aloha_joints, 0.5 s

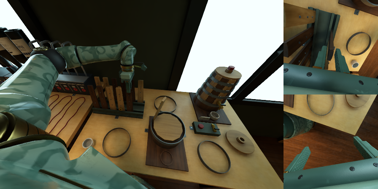R joints 115 79 -96 125 -122 119 132, 373 -358 289, 1 0 -100, 81 -59 1, 110. L joints 99 56 -94 96 -118 111 116, 476 309 216, -15 -6 -99, -92 -37 16, 22. Torso joints 316. Base. Head 29 45. Camera 145 39 594, 62 34 -71, 49 -87 0
[1.732, 0.980, -1.645, 1.684, -2.054, 1.938, 2.023, 0.20, 2.007, 1.386, -1.675, 2.185, -2.132, 2.081, 2.299, 1.00, 0.316, 0.000, 0.000, 0.000, 0.507, 0.788]

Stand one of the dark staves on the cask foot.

[1.688, 0.982, -1.642, 1.694, -2.060, 1.896, 2.049, 0.00, 2.007, 1.385, -1.675, 2.185, -2.132, 2.081, 2.299, 1.00, 0.316, 0.000, 0.000, 0.000, 0.507, 0.788]
